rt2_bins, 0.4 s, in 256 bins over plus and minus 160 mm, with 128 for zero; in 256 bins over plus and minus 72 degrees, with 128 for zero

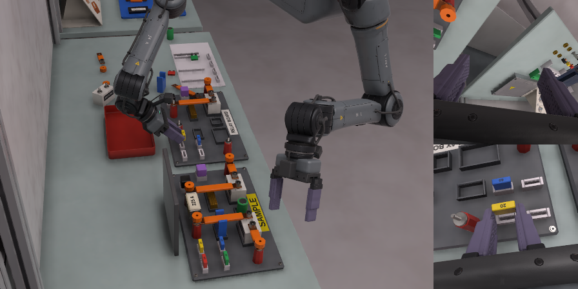R 374 -59 69, -67 21 -71, 29 96 1, 28. L 363 507 237, 31 42 -86, -26 90 34, 94. Base. Camera 970 1166 1098, -41 -68 -61, -87 49 5

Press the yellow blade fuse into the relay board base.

0 129 129 126 127 129 128 255 128 128 128 128 128 128 0 128 128 128
